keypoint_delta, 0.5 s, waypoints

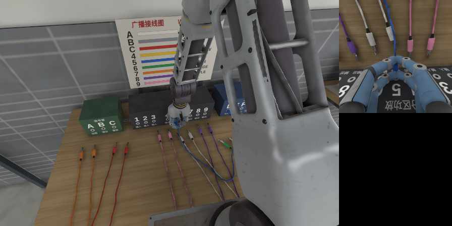R 37 583 483, -4 99 13, -98 -1 -18, 0, tips 19 -3 146, 18 5 148, -18 6 142, -18 -3 141. Base. Head -10 47. Camera 637, 0 73 69, 100 0 0

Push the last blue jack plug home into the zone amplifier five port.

R499506502500500504500500504t500530479i500457464m500467478r500531478 B500500500
